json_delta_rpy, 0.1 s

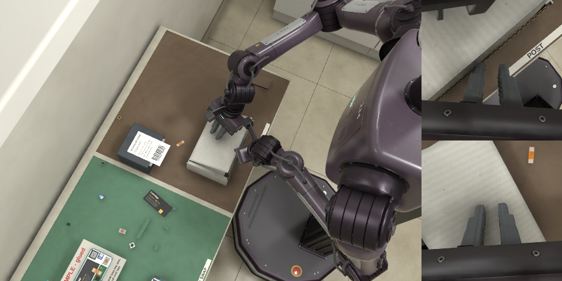R 423 -7 101, 14 31 -94, 91 -42 0, 16. L 314 0 83, 24 -24 -94, -70 -71 0, 16. Base. Camera 296 472 1345, 10 -34 -94, -91 -41 5

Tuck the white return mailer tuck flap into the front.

{"right": {"position": {"x": -0.4, "y": 0.2, "z": -2.4}}, "left": {"position": {"x": -5.4, "y": 9.4, "z": 12.9}, "rotation": {"roll": -0.3, "pitch": -1.7, "yaw": -2.0}, "grip": 0.29}}
